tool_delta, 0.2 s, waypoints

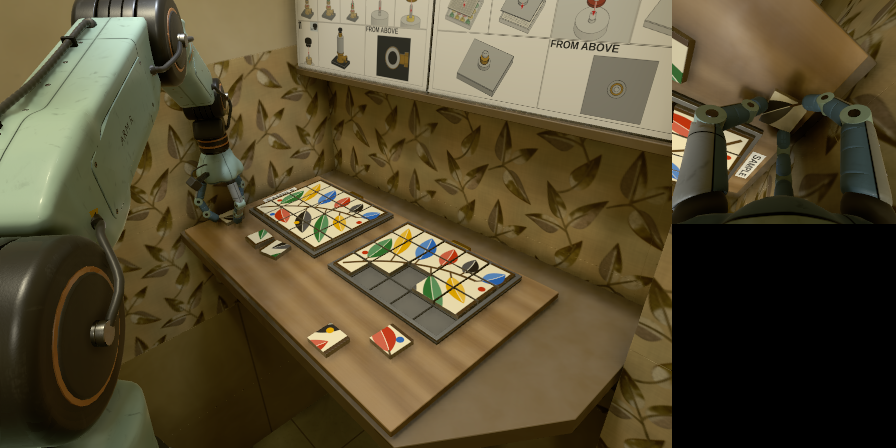R -276 466 863, -1 100 0, -65 -1 76, 46, tips 0 -29 145, 28 15 146, -27 15 145. Base. Camera 1294, -5 51 86, 100 9 0

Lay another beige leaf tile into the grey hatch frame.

R499496490500499502485t500510496i483491493m515492494 B500500500
